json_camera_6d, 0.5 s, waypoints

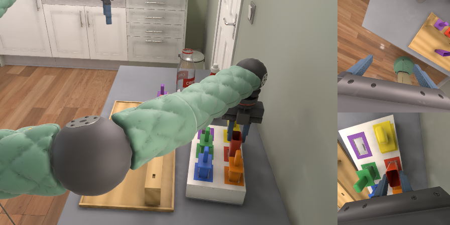R 204 74 909, -4 83 56, 99 11 -9, 30. L -242 -379 1190, -4 83 56, 25 55 -80, 110. Camera 690, 4 -83 -56
{"right": {"position": [0.204, 0.074, 0.909], "rotation": [0.131, -0.547, 0.827, 0.990, 0.109, -0.085], "gripper": 0.030}, "left": {"position": [-0.242, -0.379, 1.190], "rotation": [0.967, -0.110, 0.231, 0.252, 0.548, -0.797], "gripper": 0.110}}

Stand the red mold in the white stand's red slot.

{"right": {"position": [0.201, 0.104, 0.928], "rotation": [0.131, -0.547, 0.827, 0.990, 0.108, -0.085], "gripper": 0.028}, "left": {"position": [-0.242, -0.380, 1.190], "rotation": [0.967, -0.110, 0.230, 0.252, 0.548, -0.798], "gripper": 0.110}}
